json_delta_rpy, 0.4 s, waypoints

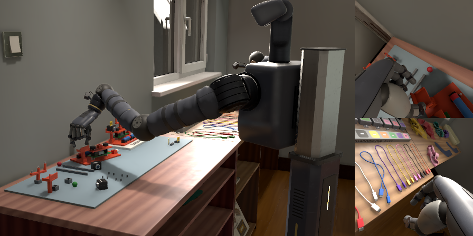R 572 -498 211, -4 -8 -100, 81 -59 1, 13, tips 15 27 124, 15 66 126, 7 44 74, -10 40 66, -22 39 60. L 658 428 95, 3 1 -100, 3 -100 0, 25, tips 15 -19 124, 15 -73 125, 6 -44 74, -10 -40 66, -22 -39 60. Base. Camera -815 1218 551, 73 -65 -21, -66 -75 2

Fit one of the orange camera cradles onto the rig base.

{"right": {"position": {"x": 0.0, "y": -0.1, "z": -0.1}, "grip": 0.12, "thumb": {"thumb_x": -0.1, "thumb_y": -0.2, "thumb_z": 0.0}, "index": {"index_x": 0.0, "index_y": 0.2, "index_z": 0.0}, "middle": {"middle_x": -0.1, "middle_y": -0.1, "middle_z": -0.2}, "ring": {"ring_x": 0.0, "ring_y": 0.1, "ring_z": 0.0}, "little": {"little_x": 0.3, "little_y": 0.0, "little_z": 0.0}}, "left": {"position": {"x": -1.3, "y": -8.4, "z": -0.8}, "rotation": {"roll": -0.2, "pitch": 1.2, "yaw": 2.0}, "grip": 0.17, "thumb": {"thumb_x": 0.1, "thumb_y": -6.3, "thumb_z": 0.0}, "index": {"index_x": 0.1, "index_y": 6.5, "index_z": 0.0}, "middle": {"middle_x": 0.0, "middle_y": 0.0, "middle_z": 0.1}, "ring": {"ring_x": -0.1, "ring_y": 0.1, "ring_z": -0.3}, "little": {"little_x": 0.3, "little_y": 0.0, "little_z": 0.0}}}
